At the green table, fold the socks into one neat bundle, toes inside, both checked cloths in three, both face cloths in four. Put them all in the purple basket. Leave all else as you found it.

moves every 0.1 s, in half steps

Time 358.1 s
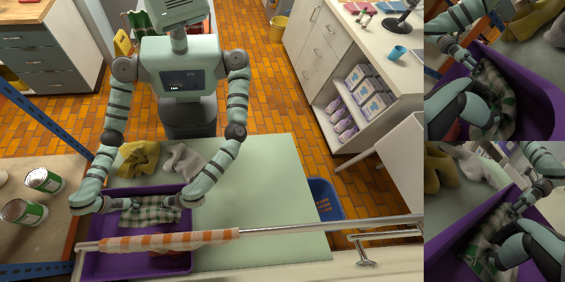C559 R413712295502600501600498508008t514534600i517552603m504558604e390681361 L457712297498600500600502507008t514466600i517448603m504442603e523659355

R504500502t499485504i500509502m500504501 L497498501t499515504i500491502m500496501
R505500502t499484503i500509502m500505501 L497498501t499517504i500491502m500495502
R505498502t499489502i500504501m500501501 L497498501t499510502i500496501m500498501
R505500502t499492502 L497498503499498502500
R504500502501500498500t500499501m500501500 L495500502t500499500i500502500m500503500
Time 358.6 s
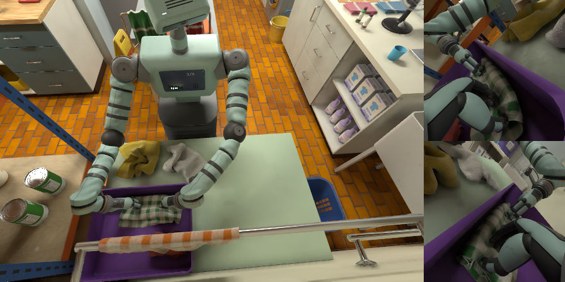C559 R415712295503600500600497508029t513519604i517561605m504561605e391681361 L456712297497600500600503508031t513482604i517439605m504439605e522659355

R504500502t500506500i500497500m500499500 Lt500497500i501500500m500501500
R504502502t501514497i500493499m500497499 L496498500t501490498i500504499m500502499
R505502502t502521494i500488497m500494498 L495498502t501483496i500509498m500504499
R507500503t502526490i500484495m500491497 L497500503t502476492i499515496m500507498
Rt502518493 L497500503499500502500t502478491i499515496m500508498
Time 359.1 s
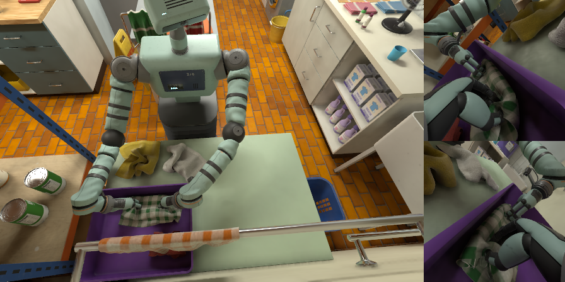C559 R416712295503600500600497508004t514536600i518550603m504556603e391681361 L455712297497600500600503508008t514466601i517448603m504444604e521659355

R505498502499500497500t501512495i499491497m500494499 L497498503t502484493i500511496m500507498
R505500502t501510496 L497498501t502489495i500510497m500505499
R505500502t501512495i499489496m500496500 L497498501t502487494i500511496m500505499
Ri500488496m500496499 L497500501501500503500i499512496m500505499
R505500502501500498500t502513494i500486496m500495499 L497500503t502485493i499513495m500506498
